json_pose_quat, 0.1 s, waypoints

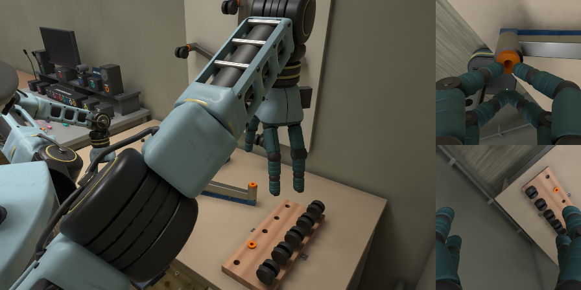R 473 33 458, 0 0 -100, 0 100 0, 112, tips 19 -66 131, 19 66 131, -19 66 131, -19 -66 131. L 96 588 104, 1 -19 -98, 100 7 -1, 8, tips 18 12 129, 19 -12 129, -19 -4 130, -19 5 130. Base. Camera 304 -368 715, 18 87 -46, 98 -20 -1
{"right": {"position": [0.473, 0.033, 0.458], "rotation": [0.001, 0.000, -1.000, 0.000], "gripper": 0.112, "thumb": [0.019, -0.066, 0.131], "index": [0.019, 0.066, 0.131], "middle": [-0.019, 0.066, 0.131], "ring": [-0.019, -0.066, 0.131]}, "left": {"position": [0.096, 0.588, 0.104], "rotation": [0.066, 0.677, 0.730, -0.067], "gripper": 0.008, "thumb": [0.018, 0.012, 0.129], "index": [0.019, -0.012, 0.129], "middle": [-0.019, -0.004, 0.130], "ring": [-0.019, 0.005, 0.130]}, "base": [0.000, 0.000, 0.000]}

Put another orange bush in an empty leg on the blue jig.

{"right": {"position": [0.474, 0.035, 0.458]}, "left": {"position": [0.097, 0.589, 0.104], "rotation": [0.071, 0.676, 0.729, -0.078], "gripper": 0.000, "thumb": [0.018, -0.001, 0.123], "index": [0.019, 0.009, 0.118], "middle": [-0.019, 0.013, 0.116], "ring": [-0.019, -0.013, 0.116]}}
